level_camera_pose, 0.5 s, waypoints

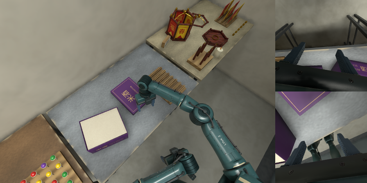R 85 839 343, 11 97 -24, 91 0 41, 80. L 206 841 73, -11 97 24, -92 0 -40, 80. Base. Camera 1008, 4 88 47, 100 -4 0
R521710336511597476591500541080 L551710268489597524408500460080 B500500500

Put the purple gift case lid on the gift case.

L551710269489597524408500460080 B525464524
